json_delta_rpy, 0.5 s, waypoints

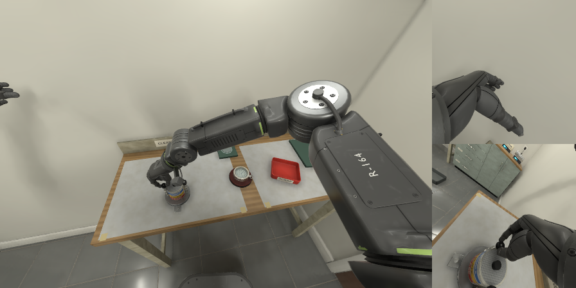R 397 169 82, 0 0 -100, 8 100 0, 4, tips 8 28 104, 15 51 106, 6 38 58, -8 34 53, -18 34 47. L 500 502 366, 79 -58 -22, -58 -81 3, 81, tips 13 10 103, 18 -89 104, 3 -90 105, -11 -90 102, -24 -88 86. Base. Camera 135 1 518, 72 -3 -69, -3 -100 0

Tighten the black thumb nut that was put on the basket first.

{"right": {"position": {"x": 0.7, "y": -0.6, "z": 0.0}, "rotation": {"roll": -0.1, "pitch": 0.0, "yaw": -0.1}, "grip": 0.07, "thumb": {"thumb_x": -7.9, "thumb_y": 0.1, "thumb_z": 0.0}, "index": {"index_x": 9.5, "index_y": 0.5, "index_z": 0.0}, "middle": {"middle_x": 0.0, "middle_y": 0.0, "middle_z": -0.8}, "ring": {"ring_x": 0.0, "ring_y": 0.0, "ring_z": 0.2}, "little": {"little_x": 0.4, "little_y": 0.0, "little_z": -0.8}}, "left": {"position": {"x": 0.3, "y": -0.3, "z": 0.0}, "rotation": {"roll": 0.0, "pitch": 0.1, "yaw": 0.0}}, "base": {"forward": 0.1, "left": 0.0, "turn_left": 0.0}}
